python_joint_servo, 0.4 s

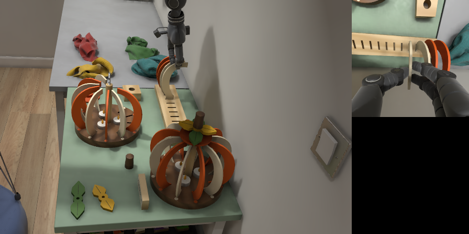R joints 101 11 -107 79 -69 6 68, 910 79 199, 18 9 -98, -2 100 9, 0, tips 0 -12 176, 15 10 178, -15 10 178. Torso joints 691. Base. Camera 580 -1170 830, 23 79 -57, 97 -19 13
arm.servo_j([1.768, 0.199, -1.870, 1.382, -1.196, 0.102, 1.194])
arm.gripper.move(0.000)
arm.move_thumb(0.000, -0.012, 0.176)
arm.move_index(0.015, 0.010, 0.178)
arm.move_middle(-0.015, 0.010, 0.178)
torso.move(0.691)
base.move(0.000, 0.000, 0.000)

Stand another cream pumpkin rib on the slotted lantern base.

arm.servo_j([1.826, 0.257, -1.883, 1.459, -1.172, 0.180, 0.923])
arm.move_thumb(0.000, 0.013, 0.162)
arm.move_index(0.015, -0.010, 0.168)
arm.move_middle(-0.015, -0.008, 0.168)
